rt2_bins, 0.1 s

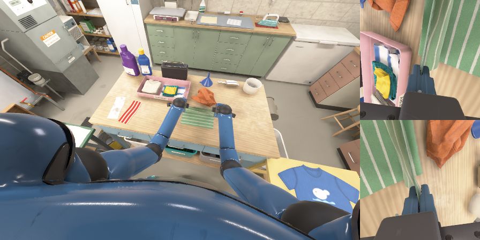R 684 -138 118, 61 5 -79, 80 -1 61, 6. L 681 107 117, 61 -5 -79, -79 2 -61, 2. Base. Camera 98 15 851, 52 11 -85, 21 -98 0

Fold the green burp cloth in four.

0 123 128 124 127 125 128 255 123 128 123 128 127 128 255 128 128 128
